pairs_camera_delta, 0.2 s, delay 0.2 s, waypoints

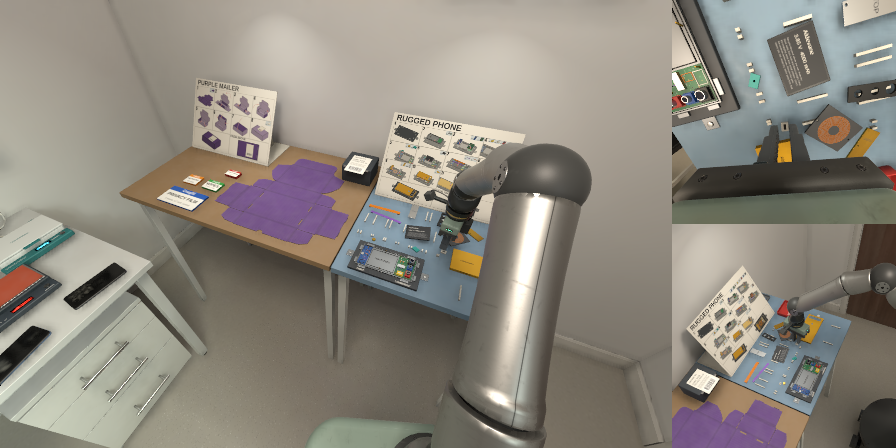R 332 59 864, 0 71 70, 55 -59 60, 15. Base. Camera 690, 0 -71 -70

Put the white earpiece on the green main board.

position x=+3 y=+19 z=+15 rotation rx=+0.1 ry=+0.6 rz=+0.1 | base forward=+0 left=+0 turn_left=+0.0
